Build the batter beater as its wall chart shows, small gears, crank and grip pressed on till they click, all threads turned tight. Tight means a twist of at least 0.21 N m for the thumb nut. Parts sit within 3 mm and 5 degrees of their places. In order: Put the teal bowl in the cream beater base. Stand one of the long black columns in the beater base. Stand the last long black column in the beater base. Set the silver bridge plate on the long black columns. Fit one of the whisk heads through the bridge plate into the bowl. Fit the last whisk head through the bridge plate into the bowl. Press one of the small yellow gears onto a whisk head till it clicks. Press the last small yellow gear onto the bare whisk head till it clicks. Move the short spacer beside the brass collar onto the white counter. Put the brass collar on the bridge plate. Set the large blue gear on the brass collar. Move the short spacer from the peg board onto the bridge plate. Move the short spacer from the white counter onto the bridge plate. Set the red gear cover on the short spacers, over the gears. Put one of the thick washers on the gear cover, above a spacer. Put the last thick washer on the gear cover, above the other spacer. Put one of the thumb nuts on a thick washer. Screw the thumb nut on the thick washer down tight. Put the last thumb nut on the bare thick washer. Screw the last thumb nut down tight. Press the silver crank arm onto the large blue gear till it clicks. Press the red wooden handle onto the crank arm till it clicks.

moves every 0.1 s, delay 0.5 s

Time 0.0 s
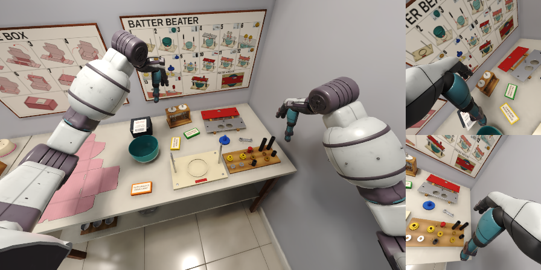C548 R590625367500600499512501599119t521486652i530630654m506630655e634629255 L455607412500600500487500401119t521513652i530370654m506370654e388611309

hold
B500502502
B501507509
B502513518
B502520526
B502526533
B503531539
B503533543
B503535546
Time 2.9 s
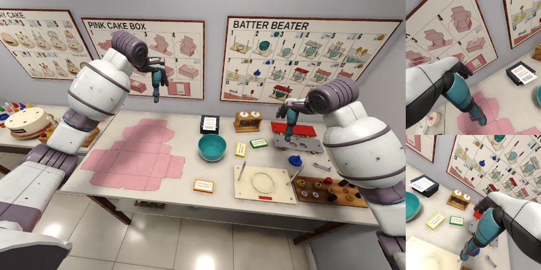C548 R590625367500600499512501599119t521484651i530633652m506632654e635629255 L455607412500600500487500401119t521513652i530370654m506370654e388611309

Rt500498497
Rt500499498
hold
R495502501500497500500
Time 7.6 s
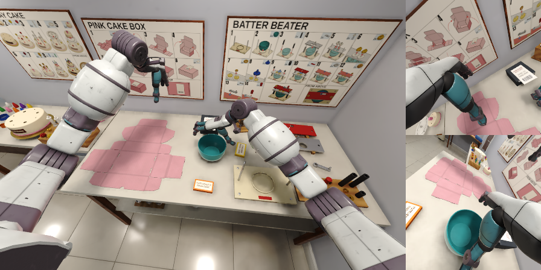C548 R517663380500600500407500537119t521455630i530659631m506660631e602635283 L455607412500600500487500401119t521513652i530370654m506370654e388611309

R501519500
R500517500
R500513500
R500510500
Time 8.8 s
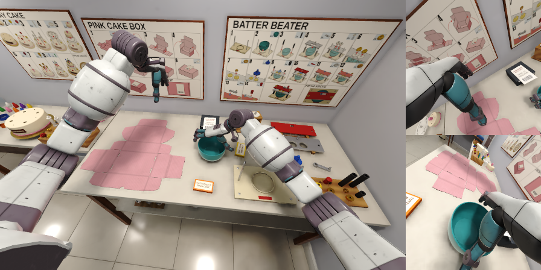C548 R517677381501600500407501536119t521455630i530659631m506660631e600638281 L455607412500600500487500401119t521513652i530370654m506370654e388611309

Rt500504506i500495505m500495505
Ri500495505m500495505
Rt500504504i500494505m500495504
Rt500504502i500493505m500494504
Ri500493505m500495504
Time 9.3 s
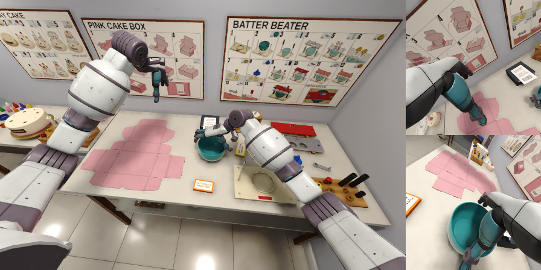C548 R517677381501600500407501536119t521461634i530654636m506655637e600638281 L455607412500600500487500401119t521513652i530370654m506370654e388611309

Rt500502501i500499500m500495504
Rm500495504
Rt500496498i500499500m500499500
Rt500501500i500494503m500498499
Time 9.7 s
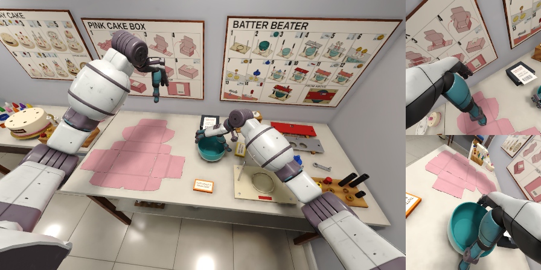C548 R517677381500600500407500536119t521466640i530648642m506648642e600638281 L455607412500600500487500401119t521513652i530370654m506370654e388611309

Rt500507504i500490505m500496500
Rt500512506i500489505m500495501
hold
Rt500510505i499490505m500494503
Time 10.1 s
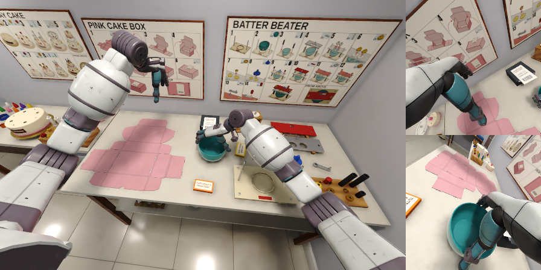C548 R517677381500600500407500536119t521467640i530646643m506645646e600638281 L455607412500600500487500401119t521513652i530370654m506370654e388611309

Rt500511505i499488505m500493503
hold
R501500500m500493502
R500492500t499509503i500487505
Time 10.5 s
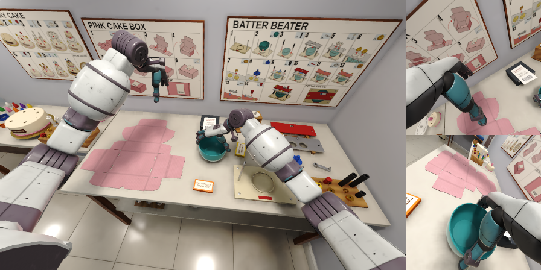C548 R517677381500600500407500536119t521470642i530642645m506642646e600638281 L455607412500600500487500401119t521513652i530370654m506370654e388611309

R500481500
R500464501
R500452500t497507502m501492502
R499445500
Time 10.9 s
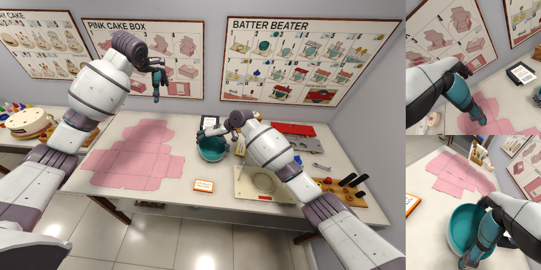C548 R517676381500600500407500536119t522472644i530642646m505642647e600638281 L455607412500600500487500401119t521513652i530370654m506370654e388611309

R499445499
R499444500e500484517
R501444499
R507446494499501500500
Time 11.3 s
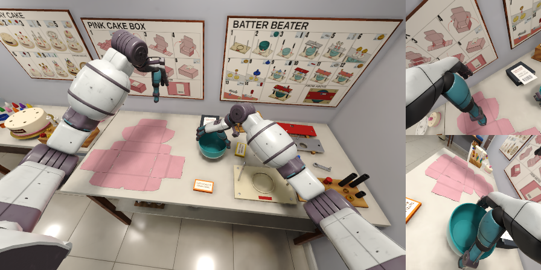C548 R517663381501600500407500536119t523473644i530643646m506643647e602634284 L455607412500600500487500401119t521513652i530370654m506370654e388611309

R515450487499502500500
R527463478500503500500
R537477471500504500500t498505502i499485506m500491503
R544491467499505500500
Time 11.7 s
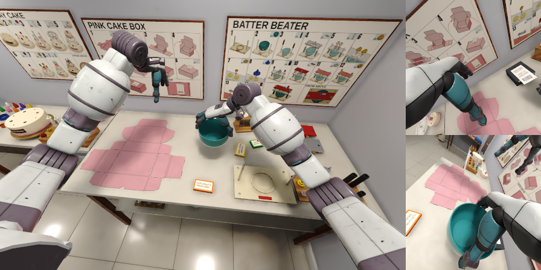C548 R517640381501600500407500536119t522473644i530643646m506643647e603627290 L455607412500600500487500401119t521513652i530370654m506370654e388611309

R545498465499506501500
R544502465499506500500
R544502465499505500500
R544501466499505500500
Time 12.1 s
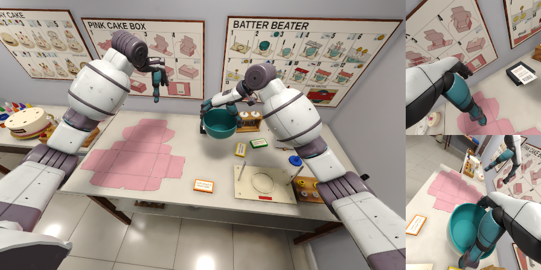C548 R527624373501600501409501540119t522473644i530643646m506643647e613623288 L455607412500600500487500401119t521513652i530370654m506370654e388611309

R545502465499506500500e534499452
R545503465499506500500
R544505466499505500500
R540512468499504500500
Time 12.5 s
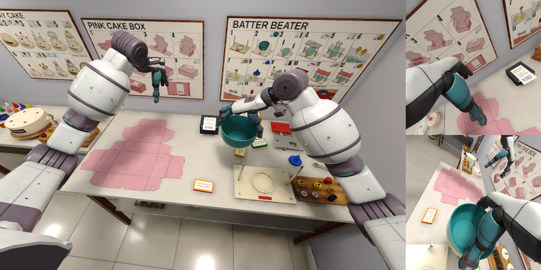C548 R545624358500600501412500548119t522472644i530642646m506642648e628624271 L455607412500600500487500401119t521513652i530370654m506370654e388611309

R535520472499504499500t497505501i499485505
R526529480499503499500
R517534488500502500500
R509539494500501500500
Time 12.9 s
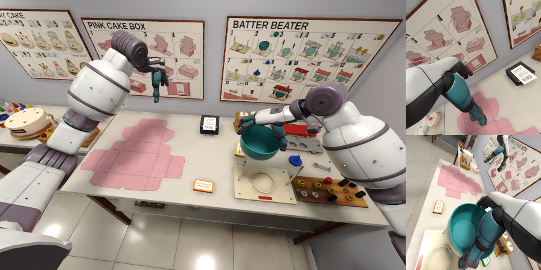C548 R564625343500600501416500555119t522472644i530642646m506642648e643623249 L455607412500600500487500401119t521513652i530370654m506370654e388611309

R504540497e494512482
R501540500
R500540500
R500535500
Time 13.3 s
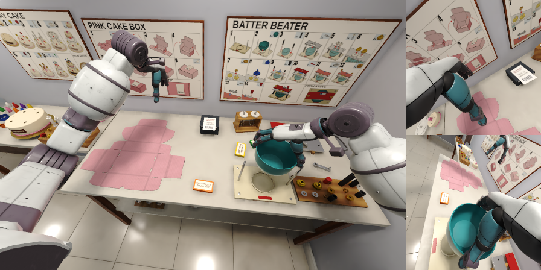C548 R575636334500600500419500559119t522473644i530643646m506642648e650621230 L455607412500600500487500401119t521513652i530370654m506370654e388611309

R500532500
R500525500
R500518500
R499512499
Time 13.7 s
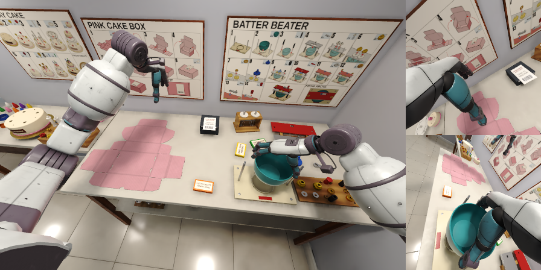C548 R577654333500600500419500559119t522473644i530643646m506642648e647626223 L455607411500600500487500401119t521513652i530370654m506370654e388611309

R499508499
R500503500
hold
hold
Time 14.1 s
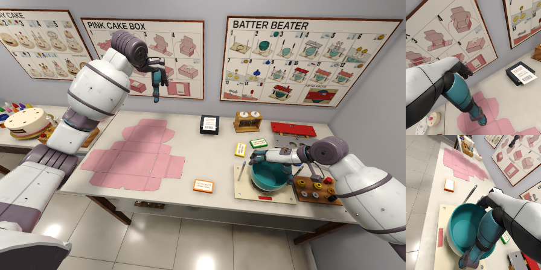C548 R577665333500600500419500559119t522473644i530643646m506642648e645629220 L455607411500600500487500401119t521513652i530370654m506370654e388611309

hold
hold
hold
hold
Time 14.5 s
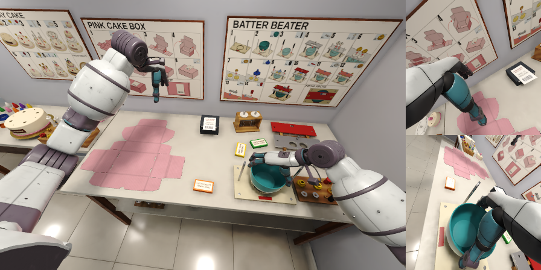C548 R577667333500600500419500559119t522473644i530643646m506642648e644629219 L455607411500600500487500401119t521513652i530370654m506370654e388611309

R500503500
R500507500501500500500
R500508500
R500506500t498504501i499484506m501490502
R500505500
R500505499
hold
R500500500
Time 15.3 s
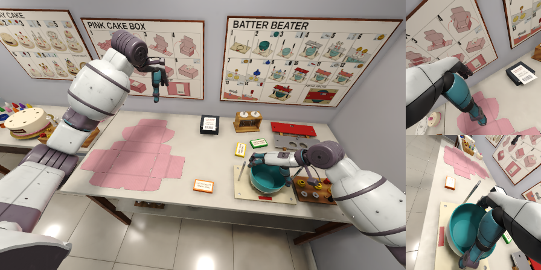C548 R577669333500600501419500559119t522473644i530643646m506642648e644630218 L455607411500600500487500401119t521513652i530370654m506370654e388611309

hold
hold
R500500500
R500502500t499503502i499487505m500493502
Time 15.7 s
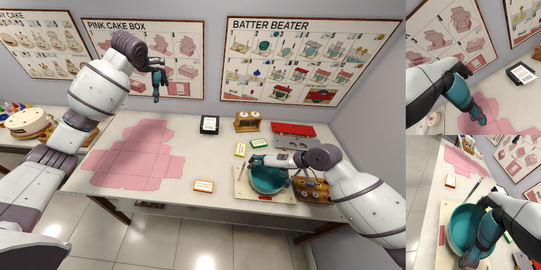C548 R577672333500600501419499559119t522473644i530643646m506642648e643631218 L455607411500600500487500401119t521513652i530370654m506370654e388611309

Rt499501501i500496502m500497501
Rt499500500i500501500m500501500
R500501499500500500500i500501499m500501499
Rt501500499i500500499m500501499
Rt500499498i500500499m500500499
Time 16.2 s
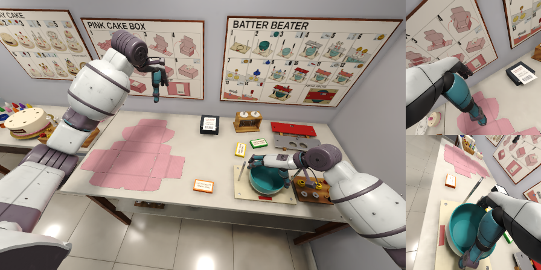C548 R577672333500600501419499559119t522473644i530643646m506642648e643631218 L455607411500600500487500401119t521513652i530370654m506370654e388611309

Rt502496497i500502498m500502497
Rt496492495i500507494m500507493
Rt499490492i500507493m500509491
Rt500495496i499504496m500505495
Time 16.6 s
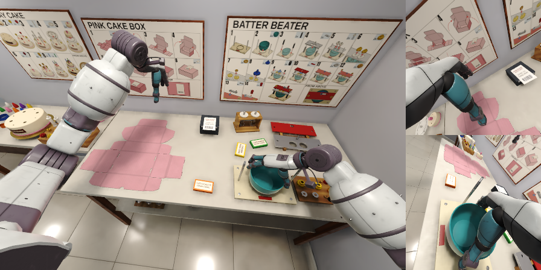C548 R577672333500600501419499559119t521472644i530645645m506645647e643631217 L455607411500600500487500401119t521513652i530370654m506370654e388611309

Rt501500500m500501499
Rt501503503
hold
hold
